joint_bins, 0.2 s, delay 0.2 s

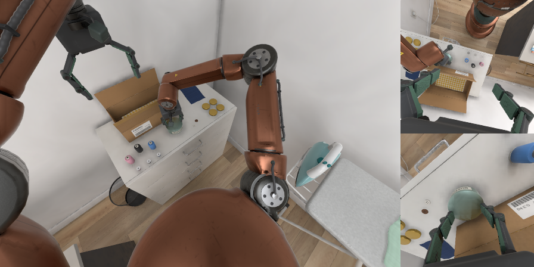R joints 120 68 -116 99 -81 61 -112, 629 -252 906, 27 -9 -96, 32 95 0, 77. L joints 149 20 -102 43 146 -107 53, 582 -77 1276, 0 0 -100, 0 100 0, 138. Torso joints 284. Camera 141 -45 1569, 41 -35 -84, -65 -76 0

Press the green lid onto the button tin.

133 130 130 130 130 134 132 138 129 130 128 131 129 129 129 255 128
